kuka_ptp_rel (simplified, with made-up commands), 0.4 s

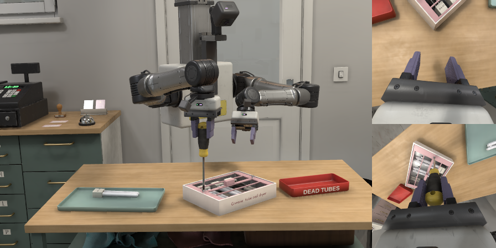R joints 103 40 -90 47 -88 103 60, 659 -440 223, -1 0 -100, -80 -60 0, 31. L joints 87 11 -86 107 -123 66 51, 483 -138 126, 41 -50 -76, -77 -64 1, 56. Torso joints 250. Base. Camera 1667 -1161 496, -82 54 -19, 55 83 -3

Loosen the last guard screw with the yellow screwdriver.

R: PTP_REL {A1 0.73, A2 0.45, A3 -1.74, A4 0.81, A5 1.06, A6 -0.80, A7 -43.58}
R: GRIP(21.4)
